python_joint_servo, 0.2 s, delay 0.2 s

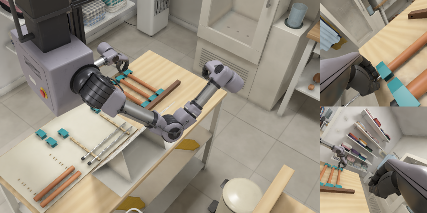R joints 39 27 88 87 -90 -49, 602 -250 1143, 17 47 -87, 30 81 50, 0, tips 13 40 124, 21 50 125, 5 49 125, -12 41 60, -27 39 55. L joints 9 6 84 4 -57 4, 540 317 819, 0 -1 -100, -100 -6 0, 13, tips 15 -32 124, 22 -61 125, 5 -59 125, -12 -43 56, -28 -40 52. Torso joints 533. Base. Camera -418 -1001 2231, 48 49 -73, 75 -66 5
right.servo_j([0.685, 0.475, 1.533, 1.515, -1.571, -0.852])
right.gripper.move(0.000)
right.move_thumb(0.013, 0.040, 0.124)
right.move_index(0.021, 0.050, 0.125)
right.move_middle(0.005, 0.049, 0.125)
right.move_ring(-0.012, 0.041, 0.060)
right.move_little(-0.027, 0.039, 0.055)
left.servo_j([0.165, 0.103, 1.466, 0.075, -0.988, 0.065])
left.gripper.move(0.013)
left.move_thumb(0.015, -0.032, 0.124)
left.move_index(0.022, -0.061, 0.125)
left.move_middle(0.005, -0.059, 0.125)
left.move_ring(-0.012, -0.043, 0.056)
left.move_little(-0.028, -0.040, 0.052)
torso.move(0.533)
base.move(0.000, 0.000, 0.000)

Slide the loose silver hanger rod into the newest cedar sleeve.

right.servo_j([0.734, 0.377, 1.460, 1.343, -1.639, -0.887])
right.move_thumb(0.013, 0.043, 0.123)
right.move_index(0.021, 0.049, 0.124)
right.move_middle(0.005, 0.048, 0.124)
left.servo_j([0.166, 0.108, 1.498, 0.078, -1.021, 0.067])
left.gripper.move(0.018)
left.move_thumb(0.015, -0.031, 0.124)
left.move_index(0.022, -0.063, 0.125)
left.move_middle(0.005, -0.063, 0.125)
left.move_ring(-0.012, -0.041, 0.065)
left.move_little(-0.027, -0.038, 0.059)
